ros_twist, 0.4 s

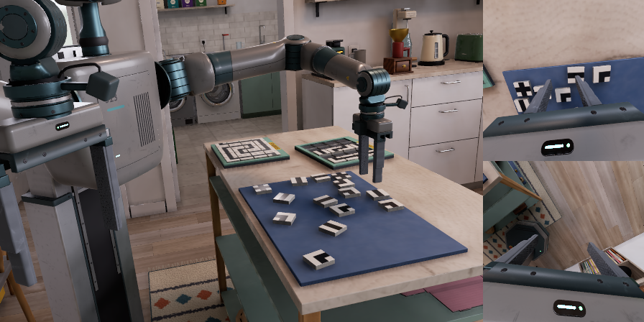R 397 -451 259, 0 0 -100, 0 -100 0, 128. L 591 409 65, -1 1 -100, 68 -73 -1, 60. Base. Camera 817 -776 509, -45 84 -31, 89 45 -7

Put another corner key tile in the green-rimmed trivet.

right_twist: {linear: {x: 0.000, y: -0.001, z: -0.001}, angular: {x: 0.00, y: 0.00, z: 0.00}}
right_gripper: {position: 0.128}
left_twist: {linear: {x: 0.108, y: -0.139, z: -0.024}, angular: {x: 0.00, y: 0.00, z: -0.02}}
left_gripper: {position: 0.060}
cmd_vel: {linear: {x: 0.000, y: 0.000}, angular: {z: 0.000}}
